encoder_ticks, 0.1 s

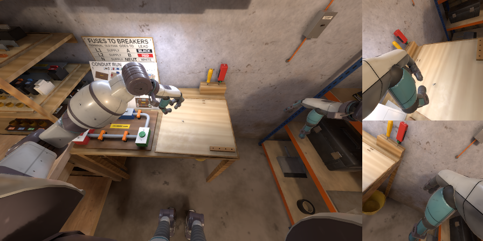R joints 10 115 -27 127 52 -26 64, 499 -485 1061, 0 0 -100, 100 1 0, 119, tips 21 -14 152, 30 130 154, 6 130 155. L joints 48 46 -41 131 54 -80 17, 525 90 1048, 0 -1 -100, -71 71 0, 5, tips 24 -40 133, 26 -77 135, 9 -54 93. Torso joints 548. Base. Head 6 54. Camera 128 7 1517, 58 6 -81, 10 -100 0
2162,3358,1738,3498,2637,1757,2781,119,21,-14,152,30,130,154,6,130,155,2594,2570,1586,3540,2666,1142,2247,5,24,-40,133,26,-77,135,9,-54,93,548,0,0,2048,2112,2667

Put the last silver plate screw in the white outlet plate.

2161,3358,1739,3497,2638,1757,2781,119,21,-14,152,30,130,154,6,130,155,2590,2565,1585,3525,2673,1150,2241,5,24,-39,133,27,-77,135,9,-54,93,548,0,0,2048,2114,2667
